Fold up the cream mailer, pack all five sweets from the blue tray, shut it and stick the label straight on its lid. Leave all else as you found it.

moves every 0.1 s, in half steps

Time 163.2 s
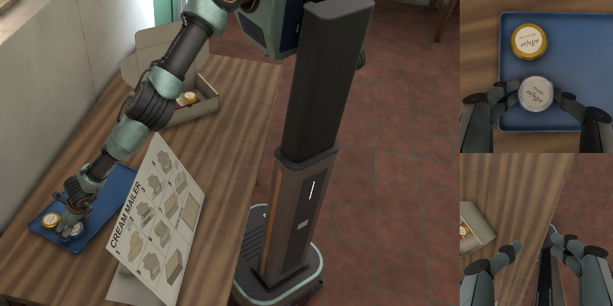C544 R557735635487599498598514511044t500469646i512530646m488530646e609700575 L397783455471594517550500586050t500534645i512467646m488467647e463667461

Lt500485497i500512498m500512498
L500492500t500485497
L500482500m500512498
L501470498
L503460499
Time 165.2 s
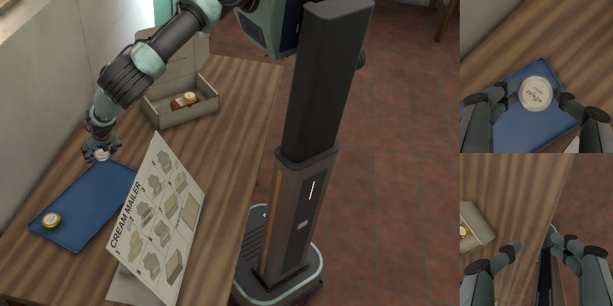C544 R557735636487599498598514511044t500469646i512530646m488530646e609700575 L409763519482593532589501545048t500533645i512468646m488467647e451648458

L537474619502538501500
L541474619503540504500
L544476618503542504500
L547476617503542504500
L549478618503544504500
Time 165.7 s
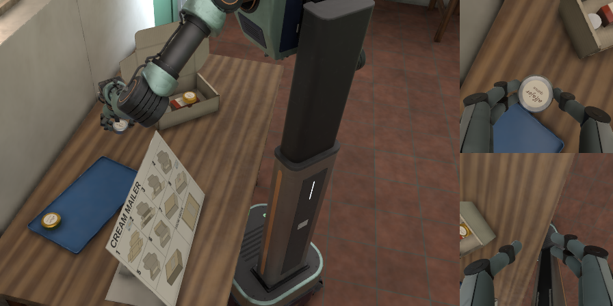C544 R557735636487599498598514511044t500469646i512530646m488530646e609701575 L420757549493592538599503511048t500533645i512468646m488467647e458666464

L554482617503546504500
L558484617502550505500
L560488613502550505500
L566494611502552505500
L568502606501554507500
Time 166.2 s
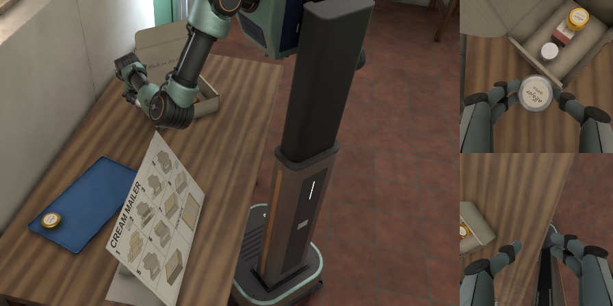C544 R557736636487599498598514511044t500469646i512530646m488530646e609701575 L436755580507592540594508466048t500533645i512468646m488467647e472690486

L572506603501556507500
L577514599501558507500
L579524594501558507500
L581534590500560509500
L581544583498560508500
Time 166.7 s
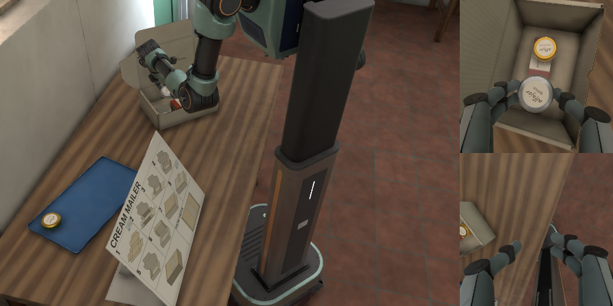C544 R557736636487599498598514511044t500469646i512530646m488530646e609700575 L456762605520592532562513423048t500533645i512468646m488467647e488700518

L555556554493540501500
L522566523486516493500
L502560501482502491500
L497546496486500493500
L497526496493500496500
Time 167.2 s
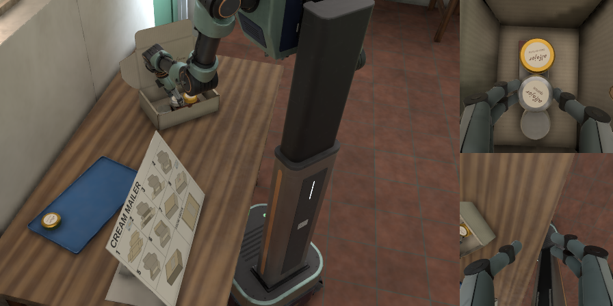C544 R557736636487599498598514511044t500469646i512530646m488530646e609700575 L461777610529594518552501415048t500533645i512468646m488467647e487697536

hold
hold
hold
L501498498
hold
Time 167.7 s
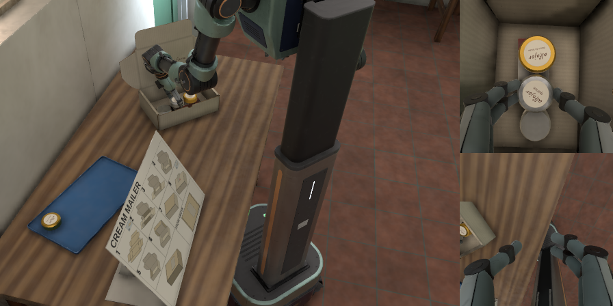C544 R557736636486599498598514511044t500469646i512530646m488530646e609700575 L461777610529594518552501415048t500533645i512468646m488467647e487697536

hold
L499498497
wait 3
Lt500491498i500507499m500507499
Lt500499500i500501500m500501500
Lt500501500i500499500m500499500
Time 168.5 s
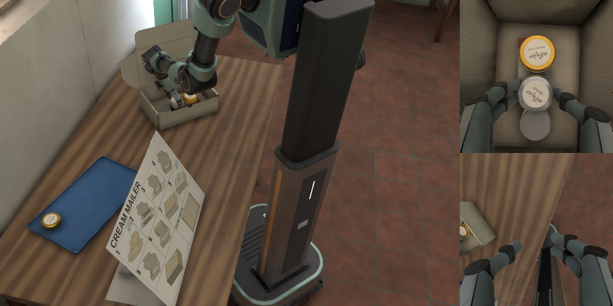C544 R557736636487599498598514511044t500469646i512530646m488530646e609700575 L461777610529594518552501415049t500533645i512468647m488467647e486697536

Lt500502500i500498500m500498500
Lt500503500i500496500m500496500
Lt500506500i500494500m500494500
Lt500509500i500491500m500491500
Lt500507500i500493500m500494500
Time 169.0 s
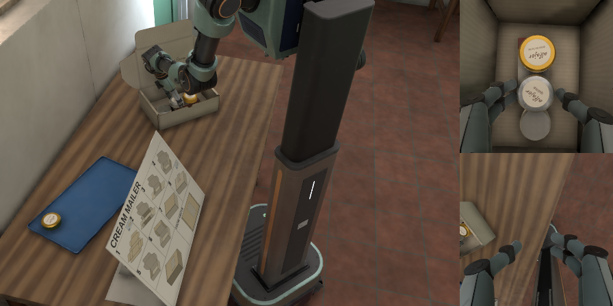C544 R557736636487599498598514511044t500469646i512530646m488530646e609700575 L461777610529594518552501415063t500540646i512461647m488460647e486697536

Li500496500
Lt500501500
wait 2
L501494498
L501478498505500503500
L501458498512500507500
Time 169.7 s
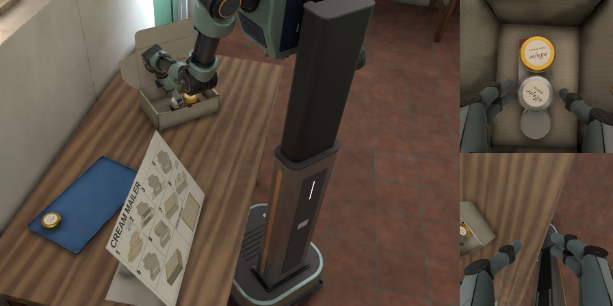C544 R557736636487599498598514511044t500469646i512530646m488530646e609700575 L461775610528594519552502415070t500544646i512457647m488457647e487698535

L502432496519500512500
L493424478520490513500
L470446441512464504500
L445470408503444495500
L432482392500434491500
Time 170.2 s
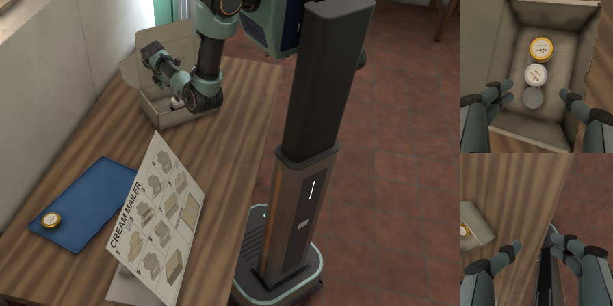C544 R557736636486599498598514511044t500469646i512530646m488530646e609700575 L455761600516593534569514429070t500544646i512457647m488457647e490701514

L432488392499432493500
L436490390499428493500
L437492392499428493500
L440496394498430495500
L440498394498428495500
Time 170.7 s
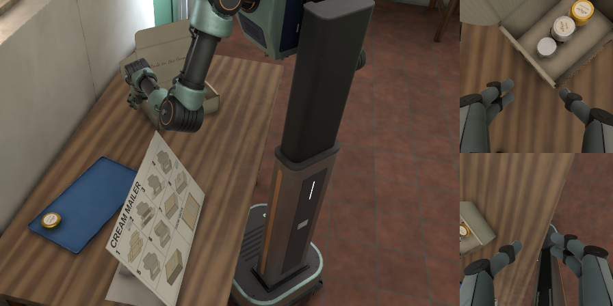C544 R557735636486599498598514511044t500469646i512530646m488530646e609700575 L437759572498592538598508484070t500544646i512457647m488457647e477690482

L440502394497428496500
L440506391497426496500
L440508391497426496500
L443510393499428497500
L443512393498428499500
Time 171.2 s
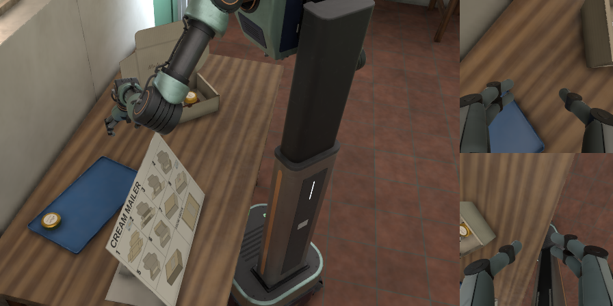C544 R557735636487599498598514511044t500469646i512530646m488530646e609700575 L421761543479594529588505547070t500544646i512457647m488457647e465671463

L443514393498428499500
L443516393498428499500
L444518391497430501500
L444516391497432501500
L442516391499434502500
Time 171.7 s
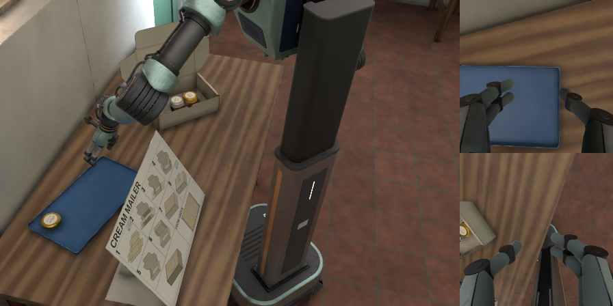C544 R557735636487599498598514511044t500469646i512530646m488530646e609701575 L405766515468594510544505590070t500544646i512457647m488457647e458660459

L444514391501436503500
L446512392501438503500
L445510390502440501500
L443508389502442501500
L444506391503446504500
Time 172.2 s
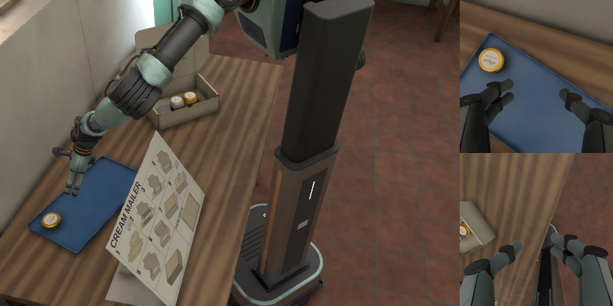C544 R557735636487599498598514511044t500469646i512530646m488530646e609700575 L390770486466594493489504599070t500544646i512457647m488457647e455657460

L446502392503448504500
L447498391503450504500
L454496408503460504500
L475498448504478502500
hold
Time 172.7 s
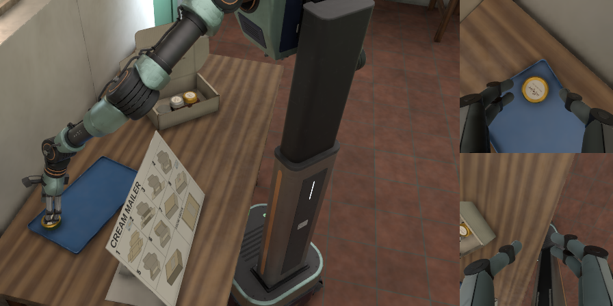C544 R557735635487599498598514511044t500469646i512530646m488530646e609700575 L378770462469594484453500588070t500544646i512457647m488457647e453660464

L503496499
hold
hold
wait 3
L502496501
hold
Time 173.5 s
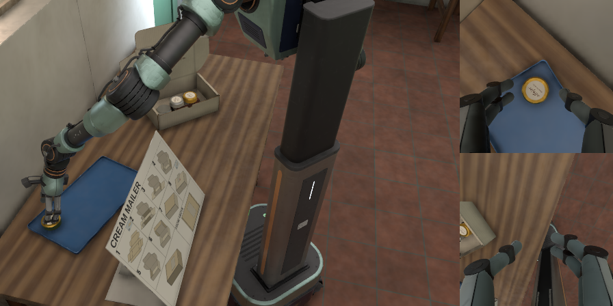C544 R557735636487599498598514511044t500469646i512530646m488530646e609700575 L377770462469594484453500589070t500544646i512457647m488457647e453660464

hold
hold
L504528500499500502500
L505556498
L508562502
L505546503
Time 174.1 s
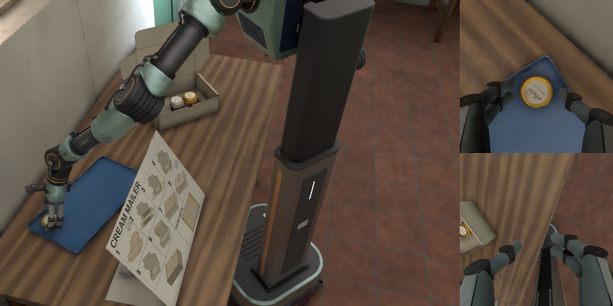C544 R557735635487599498598514511044t500469646i512530646m488530646e609701575 L378779462468593484453500589070t500544646i512457647m488457647e455670471

L504524502
hold
L503498499
hold
hold
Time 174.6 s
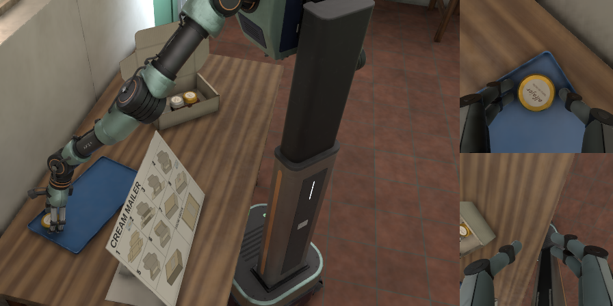C544 R557735636487599498598514511044t500469646i512530646m488530646e609700575 L378783462468593483454500589070t500544646i512457647m488457647e455673475

hold
Lt500495500i500505500m500505500
hold
Lt500495500i500505500
Lt500495500i500505500m500505500
Lt500495500i500505500m500505500
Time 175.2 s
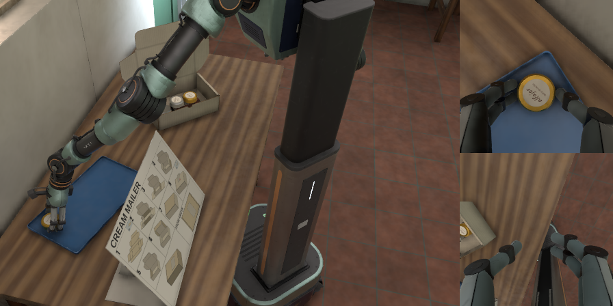C544 R557735636487599498598514511044t500469646i512530646m488530646e609700575 L378783462468593483453500589057t500538646i512463647m488463647e455673475

Lt500495500i500505500m500505500
Lt500495500i500505500m500505500
Lt500500499i500500499m500505500
Lt500496499i500503499m500503499
Lt500491498i500507499m500506499
Lt500485497i500510499m500509498
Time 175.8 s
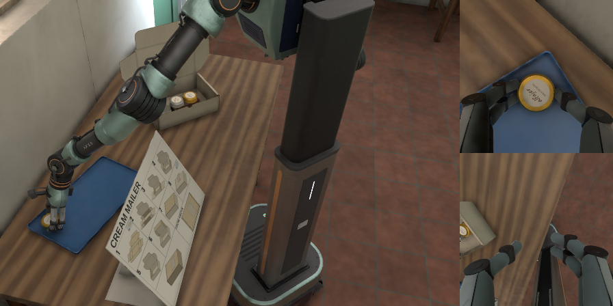C544 R557735636487599498598514511044t500469646i512530646m488530646e609700575 L378783462468593483454500589051t500535645i512466646m488467647e455673475

hold
Lt500486497i500511498m500511498
hold
Li500511498
hold
hold
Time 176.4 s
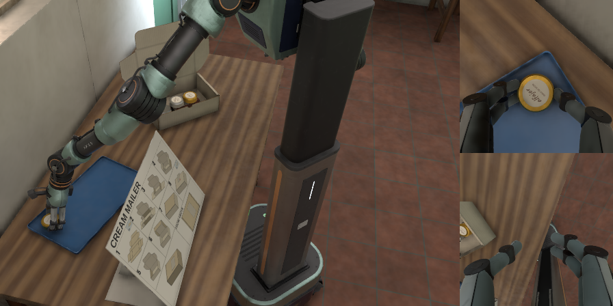C544 R557735636487599498598514511044t500469646i512530646m488530646e609700575 L378783462468593483453500589049t500533645i512467646m488467647e455674475

L503486499
L503476499
L503464499
L502460501
L502472501
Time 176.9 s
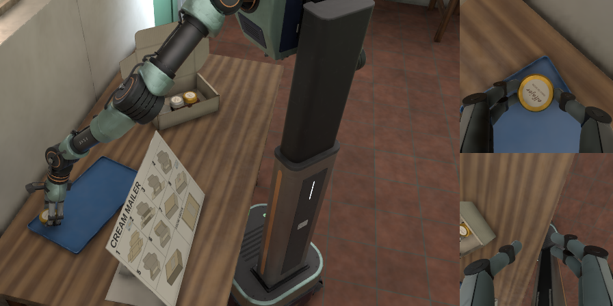C544 R557735635487599498598514511044t500469646i512530646m488530646e609700575 L378776462468593483454500589049t500533645i512467646m488467647e455667468

hold
L504496502
hold
L503496499
L506496505500504500500
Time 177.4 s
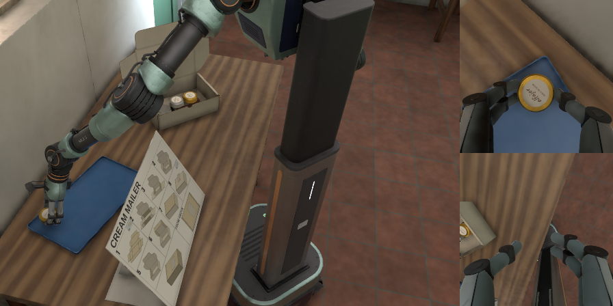C544 R557735636487599498598514511044t500469646i512530646m488530646e609700575 L378775462468593483454500589049t500533645i512467646m488467647e455666467

L526496541496530498500
L550494581494558499500
L566488602494572499500
L568484608496576500500
L565480609496576498500
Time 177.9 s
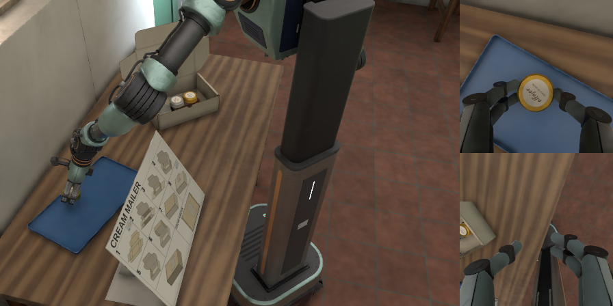C544 R557735636487599498598514511044t500469646i512530646m488530646e609700575 L392773485463593498507505600049t500533645i512467646m488468647e458660459

L563476608496574498500
L560472609497574496500
L560470609497574496500
L560466609499572497500
L560464609499570497500
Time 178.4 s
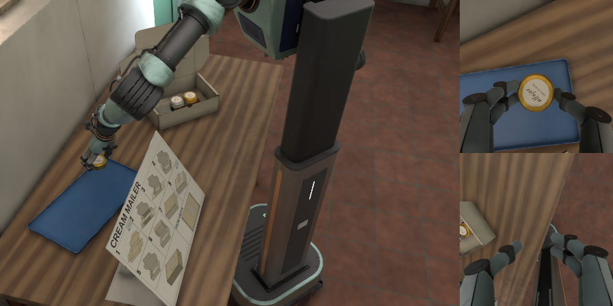C544 R557735636487599498598514511044t500469646i512530646m488530646e609701575 L407766514471594518567507574049t500533645i512467646m488468647e457655457

L558462605499570497500
L558462609501570498500
L557462611502572496500
L557462611502570496500
L553464609503570499500
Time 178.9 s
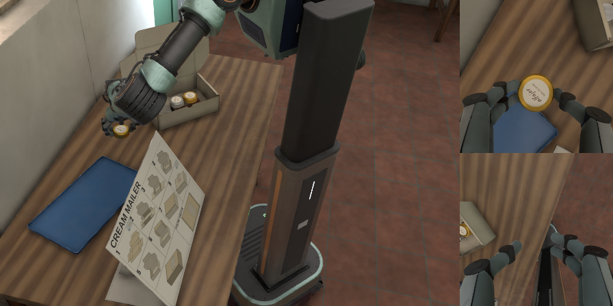C544 R557735636487599498598514511044t500469646i512530646m488530646e609701575 L422757543489594531598505520049t500533645i512467646m488468647e458662461

L554468612503570499500
L555474615503570499500
L554478617504572500500
L552488616505572503500
L552500616505570503500
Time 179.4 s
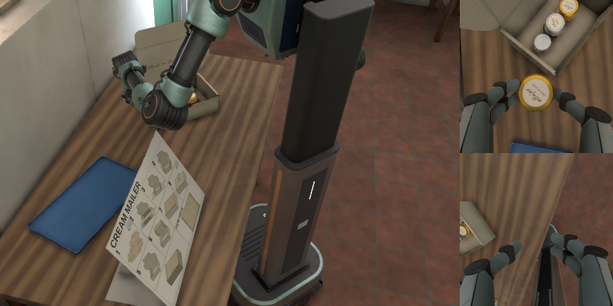C544 R557735636487599498598514511044t500469646i512530646m488530646e609701575 L436752573510593535591506458049t500533645i512467646m488468647e468686481

L550516615505568503500
L548530616506568505500
L545550607507564508500
L540564596506558510500
L526572559497536501500
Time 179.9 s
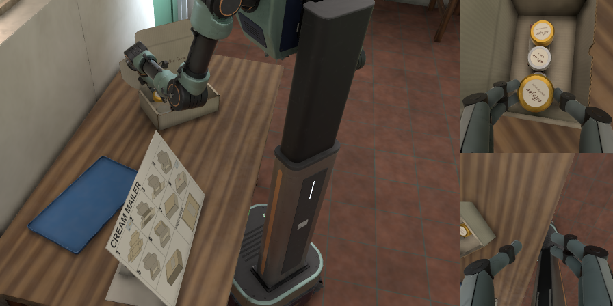C544 R557736636487599498598514511044t500469646i512530646m488530646e609700575 L448764601524592530554513417049t500533645i512467646m488468647e480699517

L510574523486514493500
L500562500482502491500
L499542497488500493500
L499522497493500496500
hold
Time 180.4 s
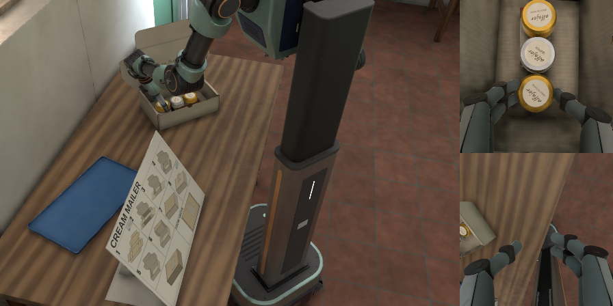C544 R557736636487599498598514511044t500469646i512530646m488530646e609700575 L448777602531593518552500415049t500533645i512467646m488468647e477696532

hold
hold
hold
hold
L499500497
hold
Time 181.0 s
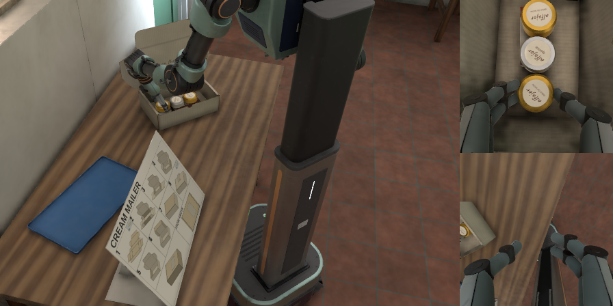C544 R557736636487599498598514511044t500469646i512530646m488530646e609700575 L448777602531593518552500415049t500533645i512467646m488468647e477696532

hold
hold
Lt500493499i500506499m500506499
Lt500499500i500501500m500501500
Lt500501500i500499500m500499500
L501498498t500502500i500497500m500497500
